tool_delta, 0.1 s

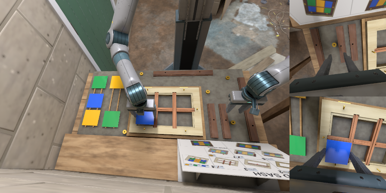R -106 793 287, 0 100 0, 100 0 -8, 99. L 353 779 285, 0 100 0, -100 0 9, 49. Base. Camera 881, -12 89 45, 99 13 0

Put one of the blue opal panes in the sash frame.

R499501500500500500490 L494423507500500500500 B500500500
